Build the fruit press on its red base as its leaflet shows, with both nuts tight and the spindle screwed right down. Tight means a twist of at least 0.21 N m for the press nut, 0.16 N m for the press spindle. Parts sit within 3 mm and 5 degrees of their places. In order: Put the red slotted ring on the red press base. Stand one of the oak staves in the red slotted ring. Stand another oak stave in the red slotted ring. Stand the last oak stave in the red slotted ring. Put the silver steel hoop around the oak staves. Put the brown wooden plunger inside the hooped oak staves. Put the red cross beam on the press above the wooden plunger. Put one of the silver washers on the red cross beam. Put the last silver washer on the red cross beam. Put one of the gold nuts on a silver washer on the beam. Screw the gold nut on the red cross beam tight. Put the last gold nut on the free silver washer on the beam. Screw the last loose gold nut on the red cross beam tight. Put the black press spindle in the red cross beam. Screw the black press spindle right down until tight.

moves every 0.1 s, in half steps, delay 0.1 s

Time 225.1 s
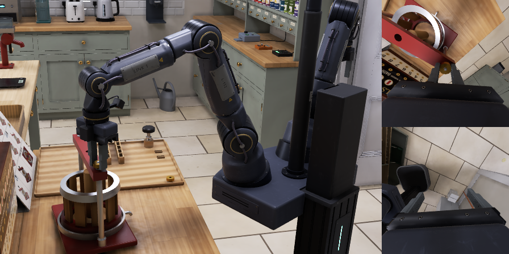C521 R658640759500600500573500569110e633563688 L443648548500600500577500436027e509568584

hold
hold
hold
hold
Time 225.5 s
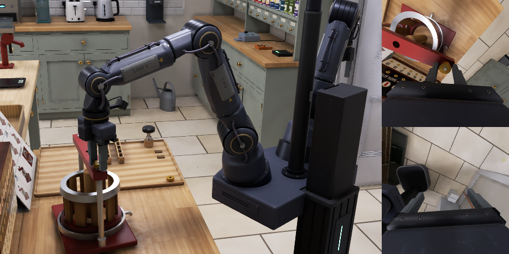C521 R658640759500600500573500569110e633563688 L443648548500600500569500428038e508568584

L501500502500492500500
L501500502501454502500
L500500500501410502500
L500500500500386500500
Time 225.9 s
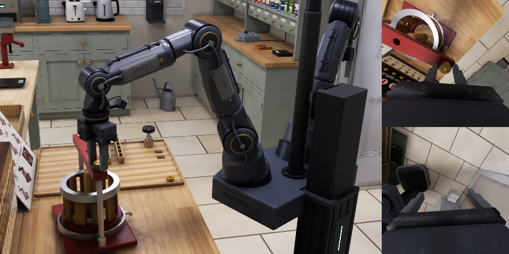C521 R658640759500600500573500569110e633563688 L443648548500600500578500437038e509568584

L500500500500384500500
L502498499500384500500
L502498499500382500500
L502500499502382499500
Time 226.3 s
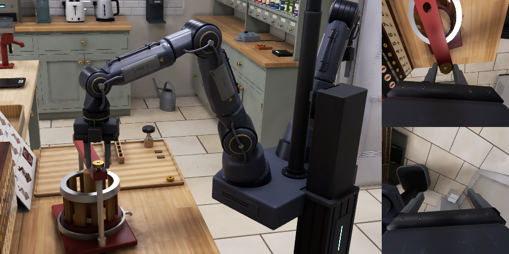C521 R658640759500600500573500569110e633563688 L443648548499600500599501515038e509568585

L500500500502384499500
L500498500500384500500
L500498500500384500500
L502500499500384500500
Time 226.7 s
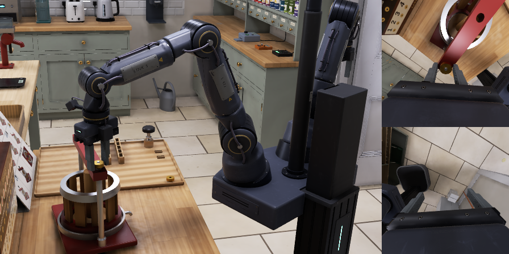C521 R658640759500600500573500569110e633563688 L443648548500600500554500584038e508568585

L502500499500384500500
L502500499500380500500
L502498499501382502500
L500498500503384501500
